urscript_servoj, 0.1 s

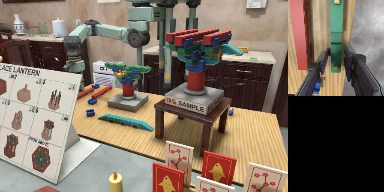R joints 73 99 -94 123 -84 82 24, 623 -81 35, 0 0 -100, 43 -90 0, 32. Torso joints 615. Base. Camera 1069 962 421, -62 -68 -39, -73 68 -2
servoj([1.2732, 1.7270, -1.6354, 2.1457, -1.4706, 1.4305, 0.4158])
rq_move(188)
set_torso([0.615])
set_base([0.000, 0.000, 0.0000])

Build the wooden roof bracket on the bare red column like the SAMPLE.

servoj([1.2728, 1.7232, -1.6419, 2.1461, -1.4774, 1.4262, 0.4168])
rq_move(233)
